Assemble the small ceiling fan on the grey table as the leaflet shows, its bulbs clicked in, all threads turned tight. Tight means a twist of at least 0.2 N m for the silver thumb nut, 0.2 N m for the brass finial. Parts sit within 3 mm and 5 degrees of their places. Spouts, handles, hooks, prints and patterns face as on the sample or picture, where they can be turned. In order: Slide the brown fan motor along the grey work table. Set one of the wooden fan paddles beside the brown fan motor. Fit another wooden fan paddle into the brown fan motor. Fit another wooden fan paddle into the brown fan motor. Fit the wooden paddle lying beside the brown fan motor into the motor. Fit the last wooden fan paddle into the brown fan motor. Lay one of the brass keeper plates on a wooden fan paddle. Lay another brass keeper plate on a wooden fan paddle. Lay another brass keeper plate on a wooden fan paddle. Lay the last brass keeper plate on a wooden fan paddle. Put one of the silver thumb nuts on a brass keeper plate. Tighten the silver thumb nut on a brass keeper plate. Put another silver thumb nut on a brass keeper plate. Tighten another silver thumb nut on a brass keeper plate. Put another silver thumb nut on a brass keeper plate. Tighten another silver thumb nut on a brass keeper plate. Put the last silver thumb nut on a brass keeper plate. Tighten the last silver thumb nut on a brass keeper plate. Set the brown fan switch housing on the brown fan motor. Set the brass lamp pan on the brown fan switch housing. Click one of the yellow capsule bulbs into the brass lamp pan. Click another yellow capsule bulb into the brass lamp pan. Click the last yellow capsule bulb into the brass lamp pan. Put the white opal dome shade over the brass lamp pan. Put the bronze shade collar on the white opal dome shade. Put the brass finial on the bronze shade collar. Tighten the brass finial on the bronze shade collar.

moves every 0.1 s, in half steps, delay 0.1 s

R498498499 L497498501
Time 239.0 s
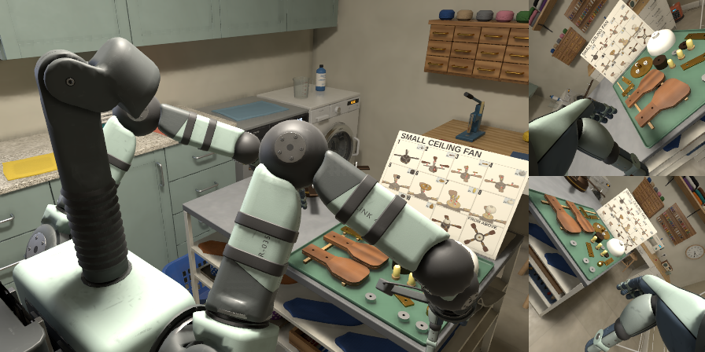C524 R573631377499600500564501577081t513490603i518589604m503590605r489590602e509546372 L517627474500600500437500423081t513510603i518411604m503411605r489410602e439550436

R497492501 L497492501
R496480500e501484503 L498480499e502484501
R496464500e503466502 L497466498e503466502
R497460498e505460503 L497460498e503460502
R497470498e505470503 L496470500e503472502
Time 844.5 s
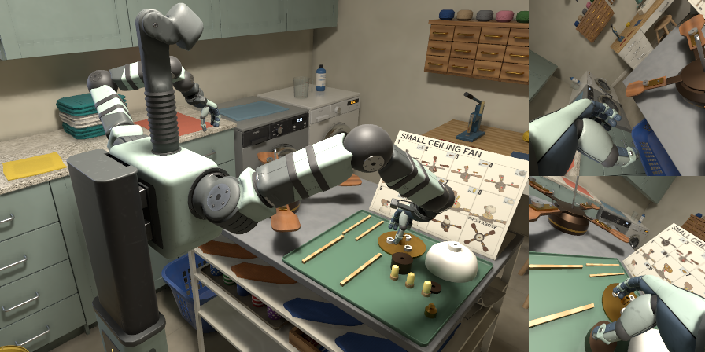C524 R589649482467594504514501599061t513505605i520577606m505578605r492534555e550568427 L450606593500600500442500419048t513491604i517430606m504430605r490429603e372562562

R515536491503482514500
R503522495500490507500
R499506497
R497498501500500500500
hold
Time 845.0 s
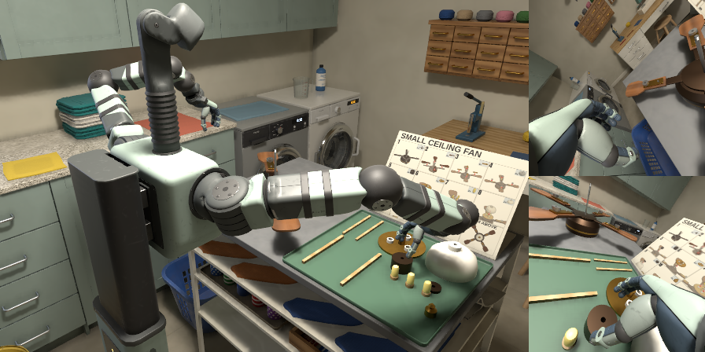C524 R594656480458591500501500600068t512499605i520580605m505580605r491534556e556587427 L450606593500600500442500419048t513491604i517430606m504430605r490429603e372562562

hold
hold
hold
R496496500
R494496501
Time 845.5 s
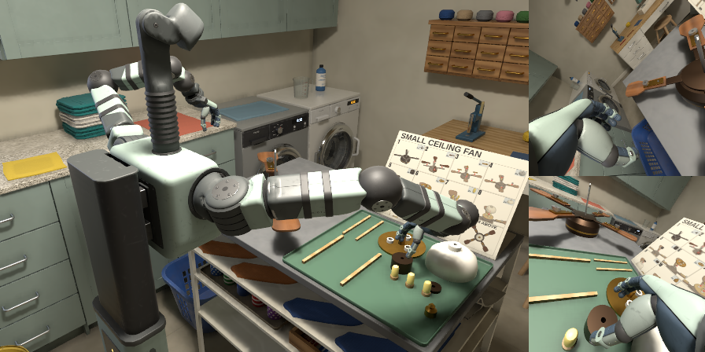C524 R594657480458591501501500600068t512499605i520580605m505580605r491534556e556587428 L450606593500600500442500419048t513491604i517430606m504430605r490429603e372562562

hold
R497498501
hold
hold
R497518498
R498538496
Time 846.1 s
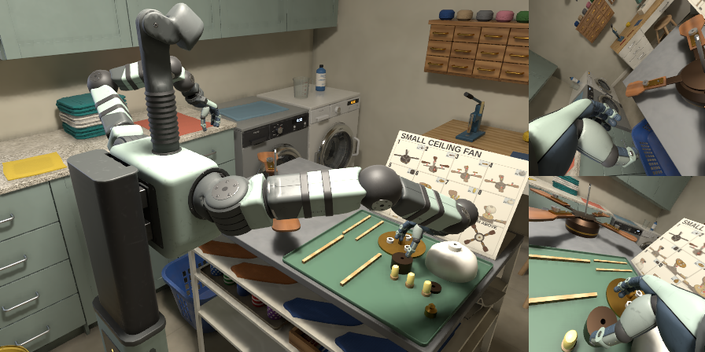C524 R594656480458591501501500600068t512499605i520580605m505580605r491534556e556587428 L450606593500600500442500419048t513491604i517430606m504430605r490429603e372562562

R499548497
R499546497
R498538499
R498526499
R498512499
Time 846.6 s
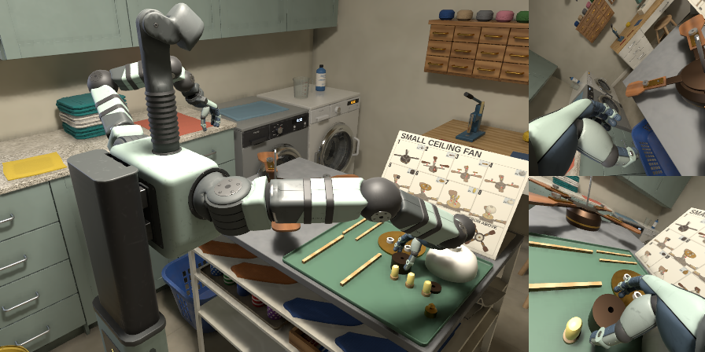C524 R594667480457590501501500600068t512499605i520580605m505580605r491534556e557595429 L450606593500600500442500419048t513491604i517430606m504430605r490429603e372562562

hold
hold
Rt500501500i500497500m500498500
Rt500504500i500494500m500495500
Ri500494500
Rt500504500i500494500m500495500
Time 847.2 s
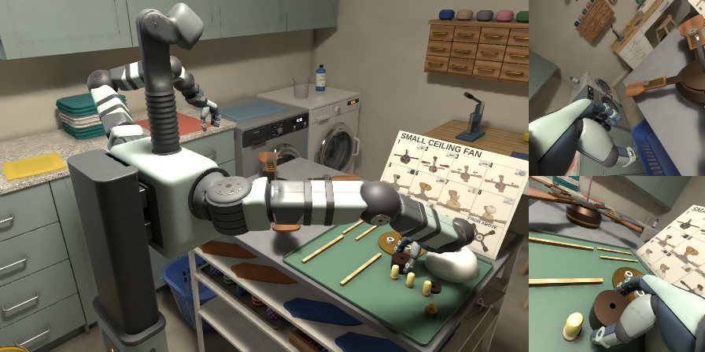C524 R594669480458591501501500600062t513501605i520576605m505577605r491534556e557596429 L450606593500600500442500419048t513491604i517430606m504430605r490429603e372562562

Rt500503500i500494500m500495500
Rt500504500i500494500m500495500
Ri500494500m500495500
Rt500504500i500495500m500495500
Rt500498500i500500501m500495500
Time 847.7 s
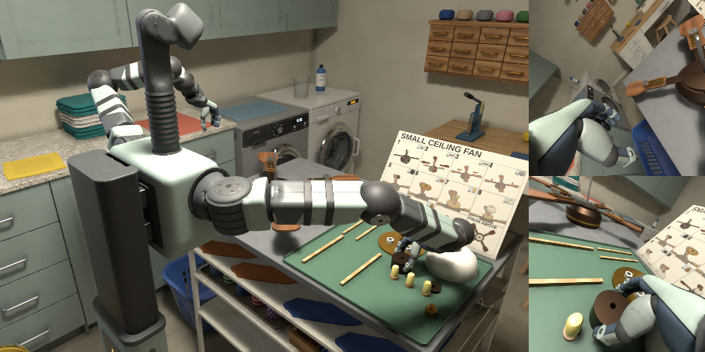C524 R594669480458591501501500600052t513505605i520568605m505570605r491534556e557596429 L450606593500600500442500419048t513491604i517430606m504430605r490429603e372562562

Ri500501500m500495500
Rt500503500i500498500m500499500
Rt501514499i499494499m500497499r500500498
Rt501522498i499490499m500494498
Rt501522498i499490499m500491498r500500497
Rt501521497i499488498m500489497
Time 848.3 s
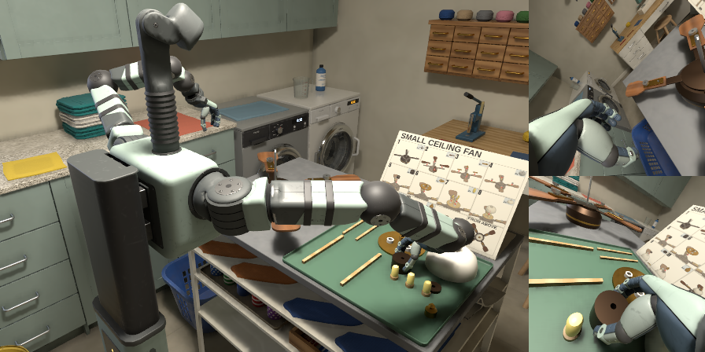C524 R594669480458591501501500600048t512507604i520567605m505567605r491534554e557596429 L450606593500600500442500419048t513491604i517430606m504430605r490429603e372562562

Rr500500498
Rr500500498
Rm500489498r500500498
hold
R496496500r500500498
R493486503
R488474511500502500500
R471460531500506500500t502522498i499489499r500501498
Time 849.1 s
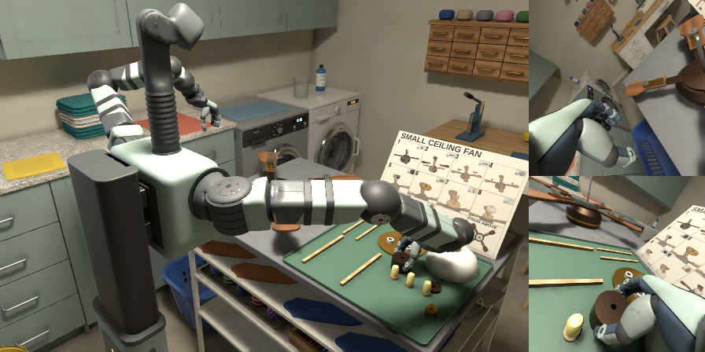C524 R594668480458591501501500600047t512507604i520566605m505566605r491534550e557595429 L450606593500600500442500419048t513491604i517430606m504430605r490429603e372562562

R452450550500508500500
R440444561500510500500
R436444564500512500500
R435444565500512500500r500501499
R437444566500512500500
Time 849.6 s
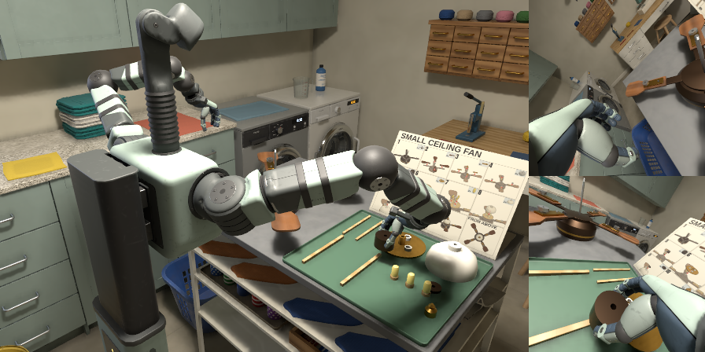C524 R582657493458591504509500600047t512507605i520566605m505566605r491535548e553576432 L450606593500600500442500419048t513491604i517430606m504430605r490429603e372562562

R437442569500512500500
R436442568500512500500
R436444568502512501500
R436444568502512501500
R436444568500512500500e468460520
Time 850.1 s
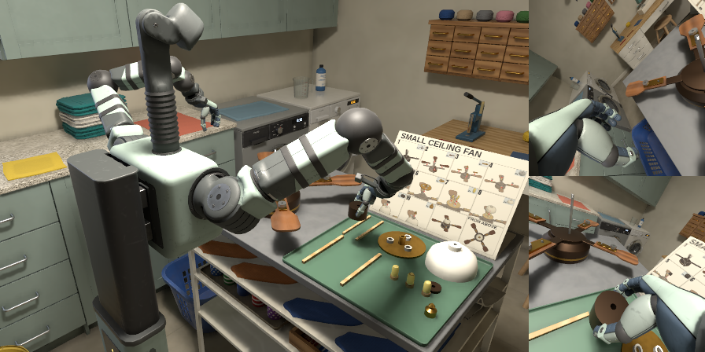C524 R566642511458591508520500598047t512507605i520566605m505566605r491536547e545559437 L450606593500600500442500419048t513491604i517430606m504430605r490429603e372562562

R437444566500512500500
R437444566500512500500
R437442566502512501500
R437444566502512501500
R436444568500512500500
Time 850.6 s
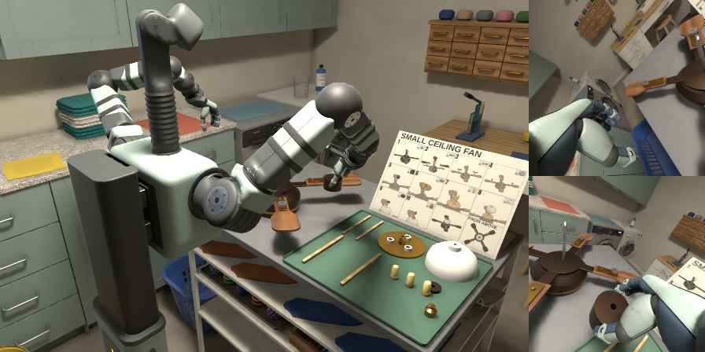C524 R549628529459590513531501595047t512507605i520566605m505566605r491536547e535548443 L450606593500600500442500419048t513491604i517430606m504430605r490429603e372562562

R437444566500512500500
R437442566500512500500
R437442566502512501500
R437442566502512501500
R437446566500512500500
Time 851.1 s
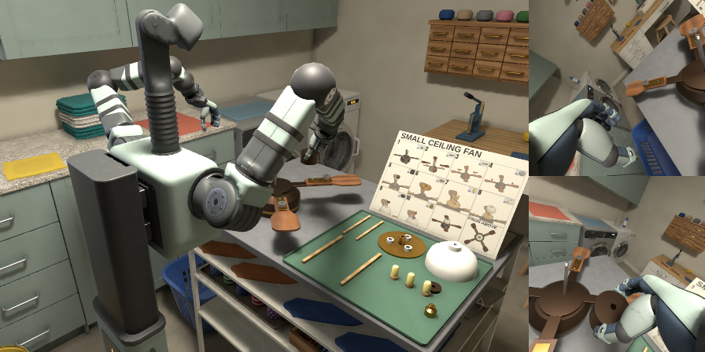C524 R532614547461590517541501591047t512507605i520566605m505566605r491536547e523541453 L450606593500600500442500419048t513491604i517430606m504430605r490429603e372562562

R442454562501512498500
R458486544501512498500
R476518523502510501500
R492522505
hold
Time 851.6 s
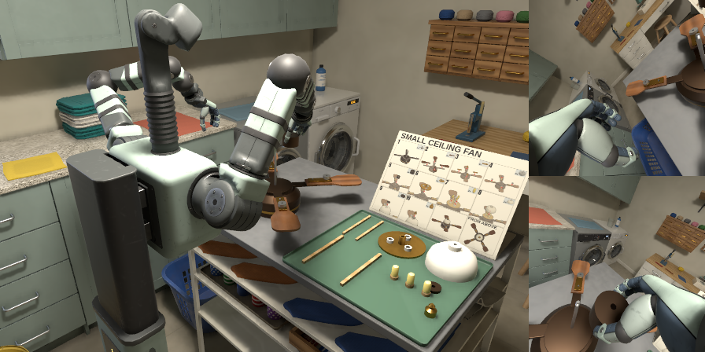C524 R519608561463590521550501586047t513507605i520566605m505566605r491536547e513539462 L450606593500600500442500419048t513491604i517430606m504430605r490429603e372562562

hold
hold
hold
R498498499
R491498504498500499500
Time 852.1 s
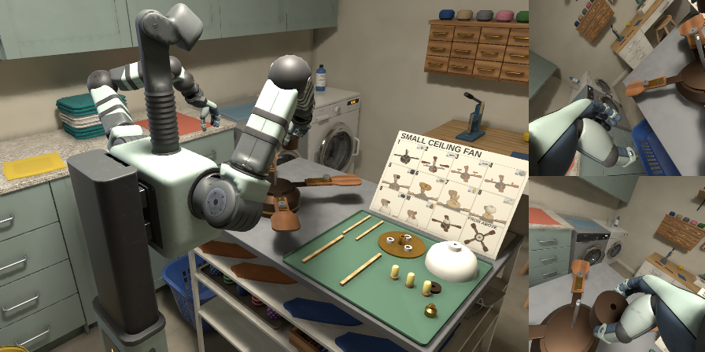C524 R519609561463590521551501586047t513507605i520566605m505566605r491536547e513539463 L450606593500600500442500419048t513491604i517430606m504430605r490429603e372562562

R477498514
R461496525499500497500
R448498533499500497500
R449502532499500497500
R462512523499500497500
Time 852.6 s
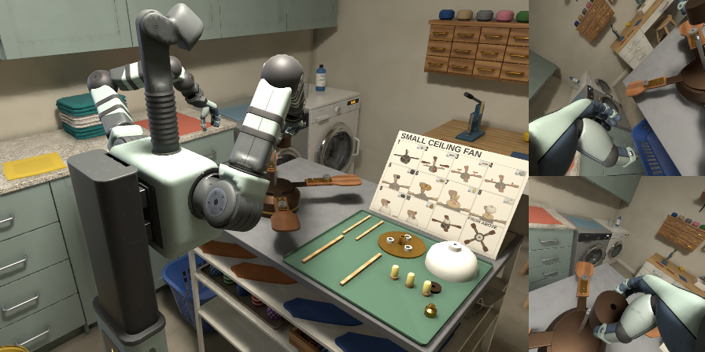C524 R512609567464591520551501586047t513507605i520566605m505566605r491536547e508539468 L450606593500600500442500419048t513491604i517430606m504430605r490429603e372562562

R481512512
R493506503
hold
hold
hold
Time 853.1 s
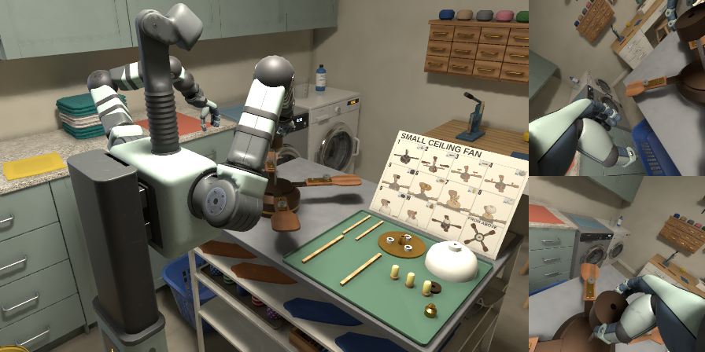C524 R507611571465592520551501586047t513507605i520566605m505566605r491536547e505540472 L450606593500600500442500419048t513491604i517430606m504430605r490429603e372562562

hold
R500498496
R503498492
hold
hold
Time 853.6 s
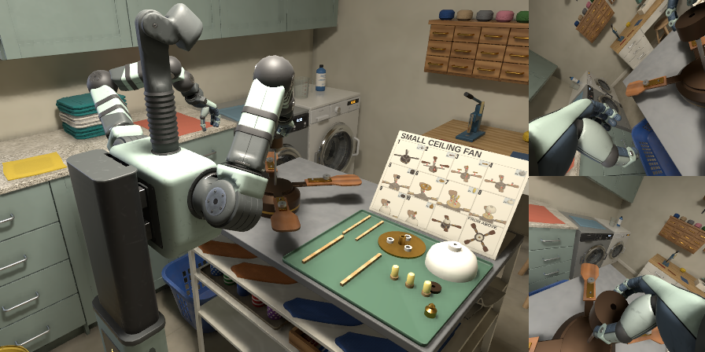C524 R507611570465592520551501586047t513507605i520566605m505566605r491536547e505540472 L450606593500600500442500419048t513491604i517430606m504430605r490429603e372562562

hold
hold
R499508494
R497518493
R499522494
R500520496
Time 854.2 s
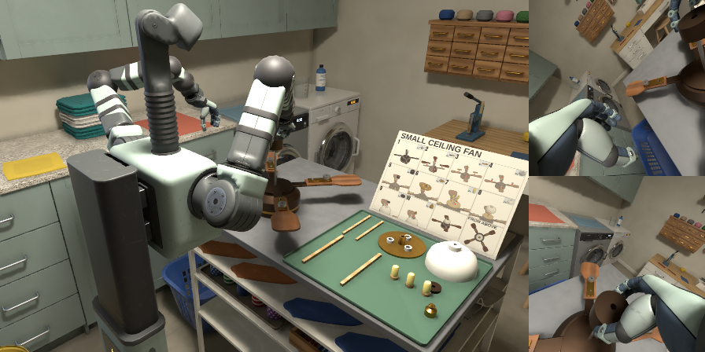C524 R507613570465592520551501586047t513507605i520566605m505566605r491536547e506540472 L450606593500600500442500419048t513491604i517430606m504430605r490429603e372562562

R500512496
hold
hold
R499504497
R499498494
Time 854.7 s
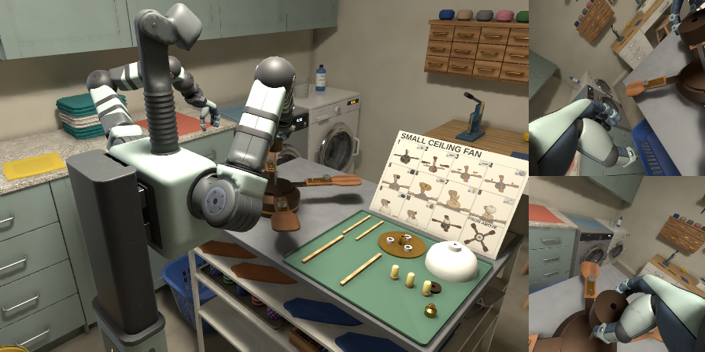C524 R507615570465591521551500586047t514507605i521566605m505566605r491536547e506541472 L450606593500600500442500419048t513491604i517430606m504430605r490429603e372562562

R499494494
R500494493
R500500493
R499506494
Rt500522497r500501500
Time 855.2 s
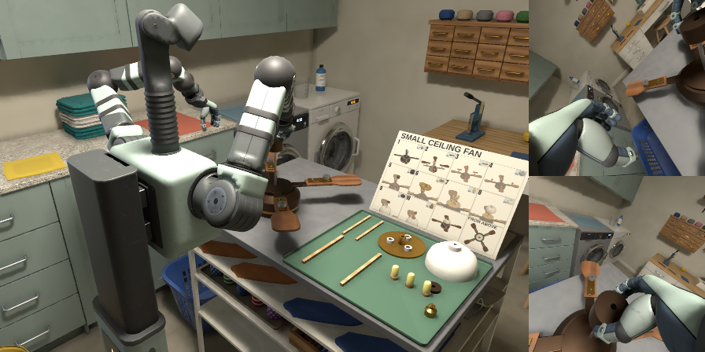C524 R507614569465592520551500586047t513507605i520566605m505566605r491536547e506541472 L450606593500600500442500419048t513491604i517430606m504430605r490429603e372562562

R499506497
hold
hold
R500500496
R499494497
R500494500
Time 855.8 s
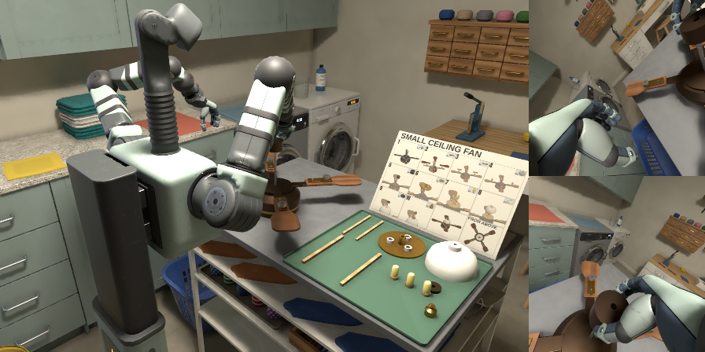C524 R507614569465592520551500586047t513507605i520566605m505566605r491536547e506541472 L450606593500600500442500419048t513491604i517430606m504430605r490429603e372562562

R500498504
R499504502
R499508497
R500508496
hold
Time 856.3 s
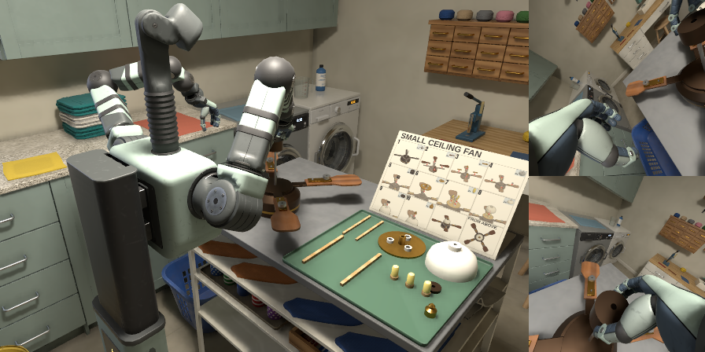C524 R506614570465592520551500586047t512507605i520566605m505566605r491536547e506541473 L450606593500600500442500419048t513491604i517430606m504430605r490429603e372562562

hold
R500502496
R500496496
R502494494
R503496492
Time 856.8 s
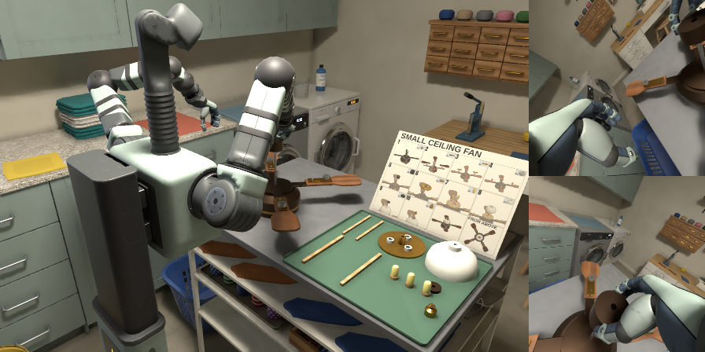C524 R507614570465592520551501586047t512507605i520566605m505566605r491536547e506541473 L450606593500600500442500419048t513491604i517430606m504430605r490429603e372562562

R501502491
R500508493
hold
hold
hold
R500500496
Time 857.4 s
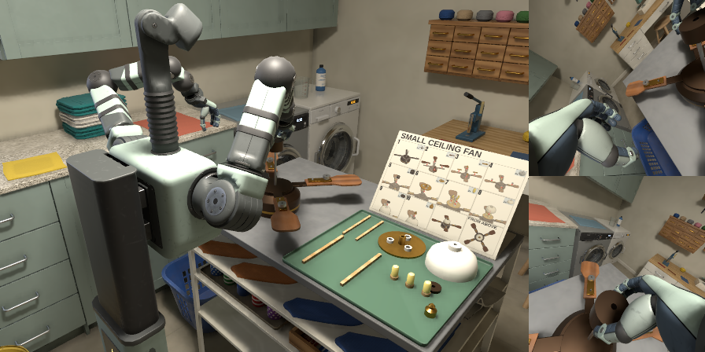C524 R507615569465592521551500586047t512507605i521566605m505566605r491536547e506541472 L450606593500600500442500419048t513491604i517430606m504430605r490429603e372562562

R499494497
R497494498
R493496500
R494504498
R498508499
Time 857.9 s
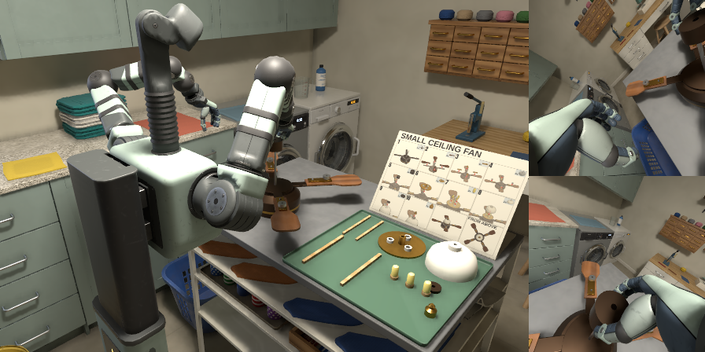C524 R506614570465592520551501586047t512507605i520566605m505566605r491536547e505541472 L450606593500600500442500419048t513491604i517430606m504430605r490429603e372562562

R500508496
hold
hold
R502500497
R502496497
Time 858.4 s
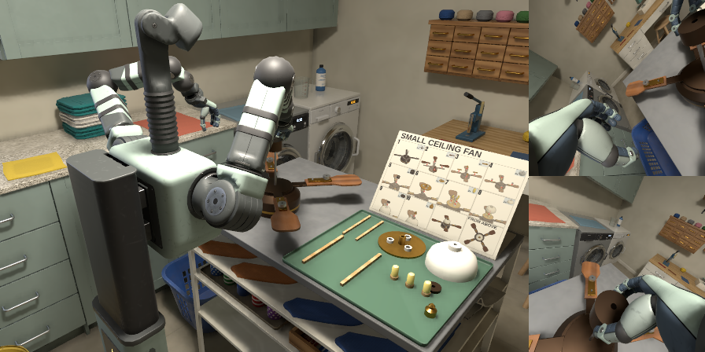C524 R506615570465592520551500586047t513507605i521566605m505566605r491536547e506541473 L450606593500600500442500419048t513491604i517430606m504430605r490429603e372562562

R502496497
R505496496
R505502496
R502508497
hold
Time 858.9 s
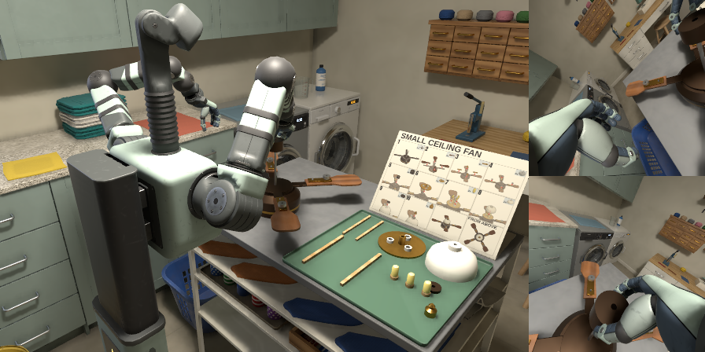C524 R507614570465592520551500586047t512507605i520566605m505566605r491536547e506541472 L450606593500600500442500419048t513491604i517430606m504430605r490429603e372562562

hold
hold
R500500496
R500494496
R496494495
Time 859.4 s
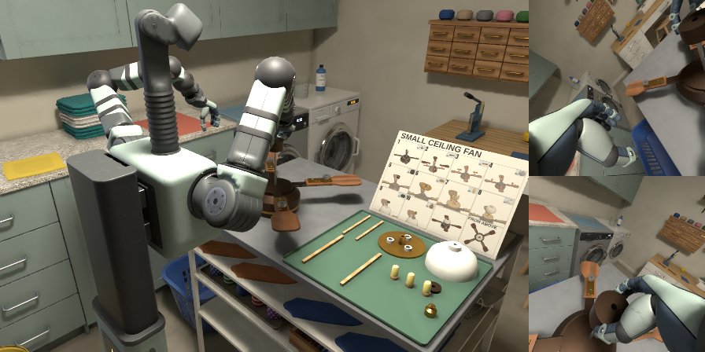C524 R507614570465592520551500586047t512507605i520566605m505566605r491536547e506541472 L450606593500600500442500419048t513491604i517430606m504430605r490429603e372562562

R493496493
R494502494
R499508494
hold
Rt502522497i498489498m501490498
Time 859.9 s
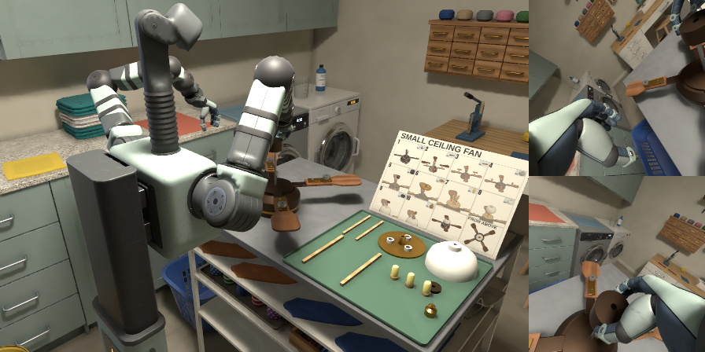C524 R506615569465592520551500586047t512507605i520566605m505566605r491536547e506541472 L450606593500600500442500419048t513491604i517430606m504430605r490429603e372562562

hold
hold
R499500497
R500494496
R503494495
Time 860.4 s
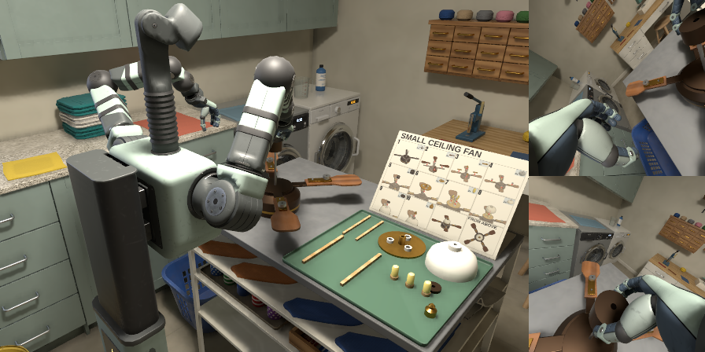C524 R506614569465592520551500586047t513507605i520566605m506566605r491536547e506541472 L450606593500600500442500419048t513491604i517430606m504430605r490429603e372562562

R504496493
R504504493
R503508495
hold
hold
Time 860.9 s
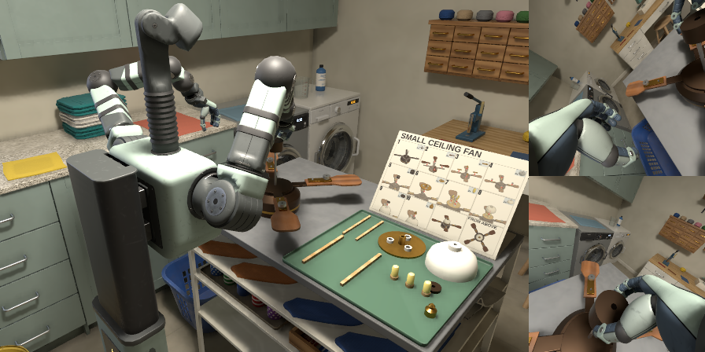C524 R507615569465591520551500586047t513507605i520566605m506566605r491536547e506541472 L450606593500600500442500419048t513491604i517430606m504430605r490429603e372562562

R499506497
hold
hold
R500500496
R499494497
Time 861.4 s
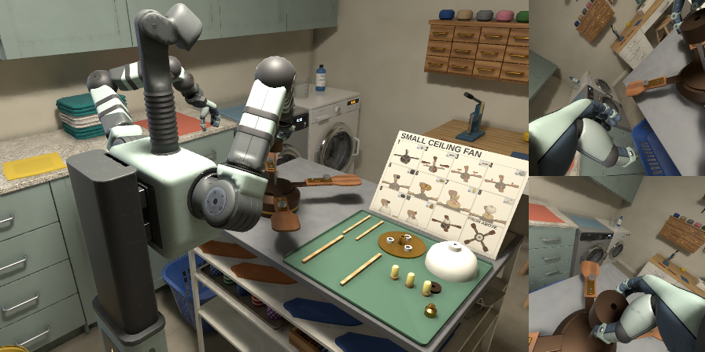C524 R507615569465591520551500586047t514507605i520566605m506566605r491536547e506541472 L450606593500600500442500419048t513491604i517430606m504430605r490429603e372562562

R496494502
R494496506
R495504504
R497508501
R499508497
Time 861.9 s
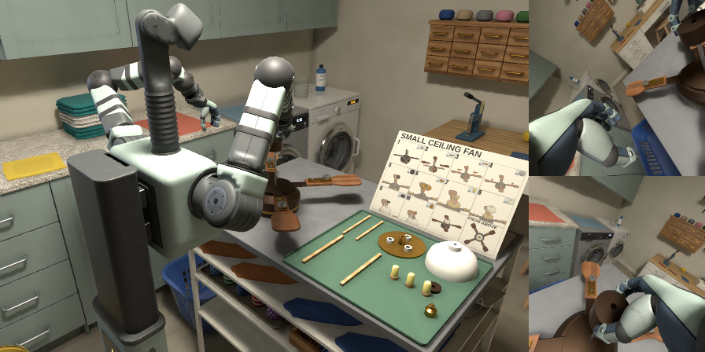C524 R506615570465592520551500586047t513507605i520566605m506566605r491536547e505541473 L450606593500600500442500419048t513491604i517430606m504430605r490429603e372562562

hold
hold
R502500497
R503494495
R505494492
R508496491
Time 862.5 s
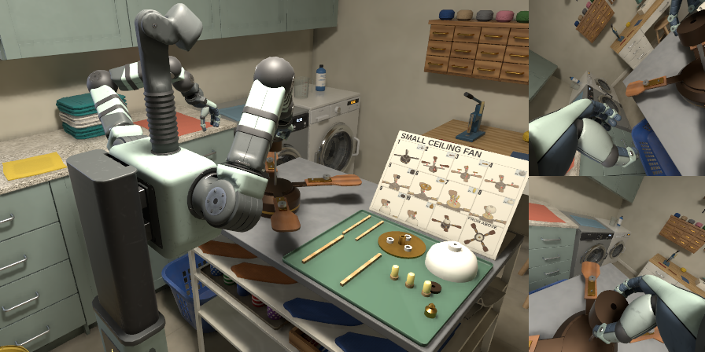C524 R506614570465592520551501586047t514507605i520566605m506566605r491536547e506541473 L450606593500600500442500419048t513491604i517430606m504430605r490429603e372562562

R507502493
R503508495
R499508497
hold
Rt500522497
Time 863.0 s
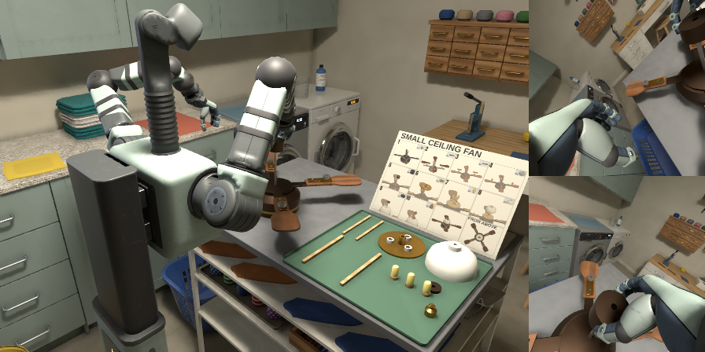C524 R508615569465591521551500586047t513507605i520566605m506566605r491536547e506541472 L450606593500600500442500419048t513491604i517430606m504430605r490429603e372562562

hold
hold
R498500496
R498494496
R493494496
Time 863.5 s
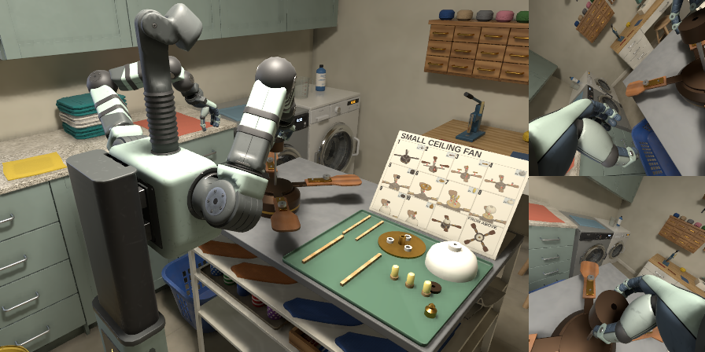C524 R507614570465592520551500586047t513507605i520566605m506566605r491536547e506541472 L450606593500600500442500419048t513491604i517430606m504430605r490429603e372562562

R489496495
R490502496
R495508497
R499508497
hold
